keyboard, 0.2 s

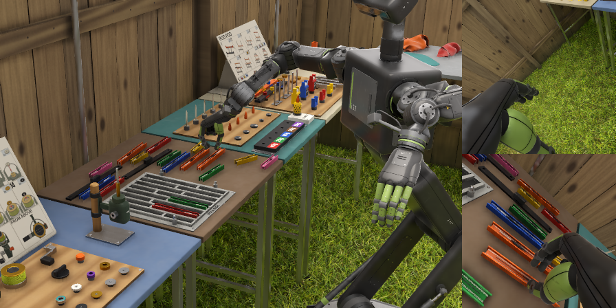R -54 894 2205, 0 100 0, -93 0 36, 20, tips 15 30 125, 24 64 126, 7 64 126, -10 41 66, -21 39 60. L 359 694 1354, -1 100 0, 55 0 84, 96, tips 15 12 123, 21 -106 124, 4 -106 125, -13 -107 122, -28 -104 102. Base. Camera 1753, 1 39 92, 100 -1 0

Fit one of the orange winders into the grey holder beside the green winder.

R> f11 w2 e2
